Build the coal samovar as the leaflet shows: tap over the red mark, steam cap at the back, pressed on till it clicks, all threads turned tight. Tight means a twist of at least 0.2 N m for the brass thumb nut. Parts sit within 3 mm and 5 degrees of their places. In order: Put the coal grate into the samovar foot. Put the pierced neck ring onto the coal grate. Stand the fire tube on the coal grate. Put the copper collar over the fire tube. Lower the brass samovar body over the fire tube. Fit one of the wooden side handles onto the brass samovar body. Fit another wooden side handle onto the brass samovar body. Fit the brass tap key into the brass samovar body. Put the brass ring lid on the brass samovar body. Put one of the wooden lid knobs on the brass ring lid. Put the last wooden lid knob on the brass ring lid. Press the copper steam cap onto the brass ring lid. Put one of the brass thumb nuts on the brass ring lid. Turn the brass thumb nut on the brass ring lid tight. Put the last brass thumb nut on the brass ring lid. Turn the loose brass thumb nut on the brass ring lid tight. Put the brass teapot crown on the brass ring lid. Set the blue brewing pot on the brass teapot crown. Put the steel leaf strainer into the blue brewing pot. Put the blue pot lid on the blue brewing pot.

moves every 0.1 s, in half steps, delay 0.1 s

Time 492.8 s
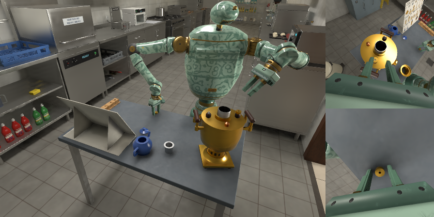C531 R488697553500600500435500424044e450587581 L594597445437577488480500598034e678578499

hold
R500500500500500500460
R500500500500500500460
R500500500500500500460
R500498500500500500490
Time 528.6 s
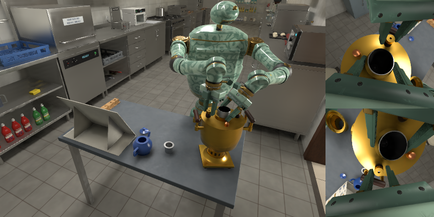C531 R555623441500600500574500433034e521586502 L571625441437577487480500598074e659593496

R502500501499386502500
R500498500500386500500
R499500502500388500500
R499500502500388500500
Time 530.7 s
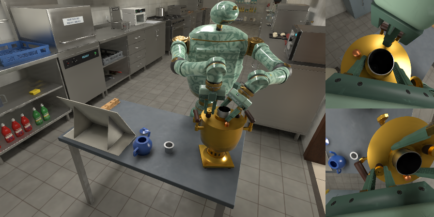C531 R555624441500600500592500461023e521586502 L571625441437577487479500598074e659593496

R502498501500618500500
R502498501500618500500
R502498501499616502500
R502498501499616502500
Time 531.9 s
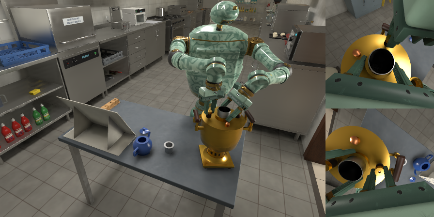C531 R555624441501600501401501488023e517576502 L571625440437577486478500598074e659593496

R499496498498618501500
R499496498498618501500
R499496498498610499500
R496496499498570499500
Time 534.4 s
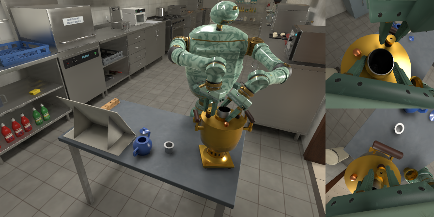C531 R555624441501600501442500582034e517572503 L571625441437577487480500598073e659593496

hold
L500494500500496500500
L500494500500494500500
L502494501499496502500
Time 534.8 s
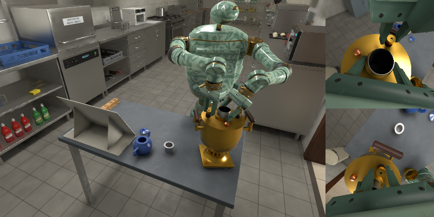C531 R555624441501600501442500582034e517572503 L571625441438577486478500598073e659592495

hold
L501496502
hold
L499496502500500500514
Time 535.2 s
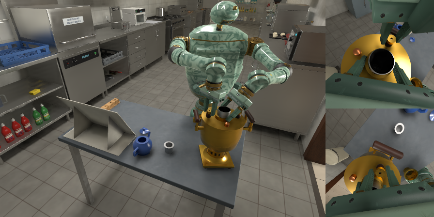C531 R555624441501600501442500582034e517572503 L571625440437577486477500597073e659593496

hold
hold
hold
hold
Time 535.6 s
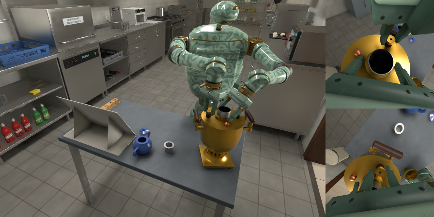C531 R555624441501600501442500582034e517572503 L571625440437577486477499597087e659592496

hold
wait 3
L501502502
hold
hold
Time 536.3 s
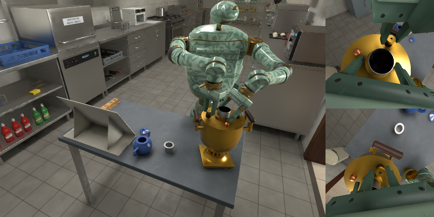C531 R555624441501600501442500582034e517572503 L571625441437577486477500597087e659593496

hold
R499476502 L517476505
R495452503498496501500 L535452509e537470501
R478444507497484503500 L549432517501504498500
R454456511497472505500 L552426532502508494500
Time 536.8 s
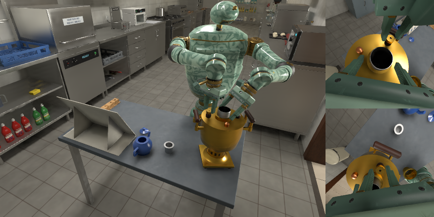C531 R554617441500600499440500580034e516568503 L576619442438577486477500597087e666587496

R420488514494460507500 L535430565503514490500
R396518518492454506500 L514444597504518486500
R387538520492450506500 L496478619502520484500
R389546521492448508500 L485514628502520484500
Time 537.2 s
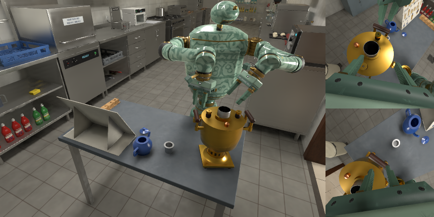C531 R536617444497600494419501558034e496571509 L582606458442581492487500599087e674579498

R394554518490448506500e409544548 L480546625502522486500
R398558517491450504500 L476568616502522486500
R398562519491450504500 L474584609502522484500
R400564519489450503500 L476594599502522484500
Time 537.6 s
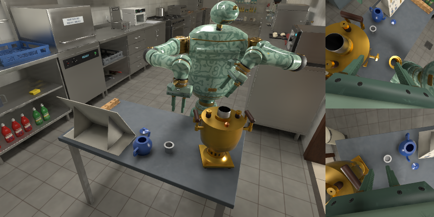C531 R513629448497599485403501523034e477582520 L578617483451587500502501600087e673583498

R402566518487448501500 L481602590500522485500
R404568518487448501500 L482606584500520485500
R406570519490448499500 L482612576498520485500
R411572518490448499500 L484614568498520485500
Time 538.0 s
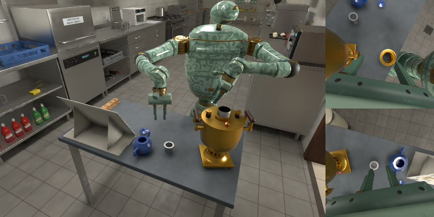C531 R492643451504597476401500485034e466592534 L573640501462592507517500599087e665593497

R417576516488450497500 L488616561497520487500
R430578515488454497500 L491612551497518489500
R451568512491462496500 L494594538497516489500
R473554507493472496500 L498572522496512491500
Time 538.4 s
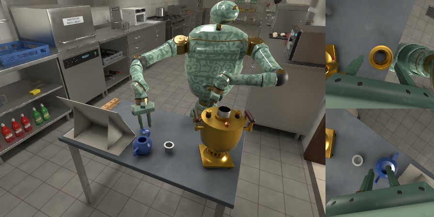C531 R476660454516595472412500452034e463599541 L570665513473596510531499595087e656606499

R489530503496484499500 L499540510
hold
R502498501
hold
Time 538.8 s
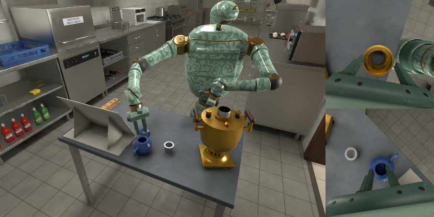C531 R473665455520594472418500443034e464601542 L570672515476597509534500594087e654609500

hold
hold
hold
L500498500
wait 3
L502516499500502500523
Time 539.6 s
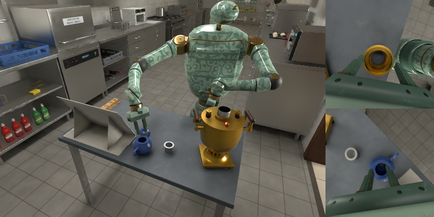C531 R473665455519594472418500443034e464601542 L570672515476597509534500594087e654609500

L505532497
R500500500 L505538497
L502538501
L502536501
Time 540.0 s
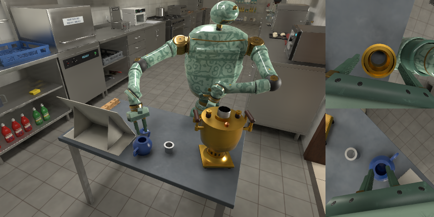C531 R473665455519594472418500443034e464601541 L571678514476597510535500594110e654613502

L501532502
L502518501
hold
L500498500
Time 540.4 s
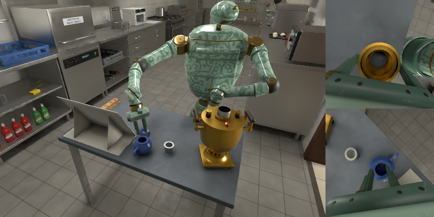C531 R473665455519594472418500443034e464601541 L571684514476597510535500594110e654616504

hold
L499498502500500500460
L499500502500500500460
L500500500500500500490
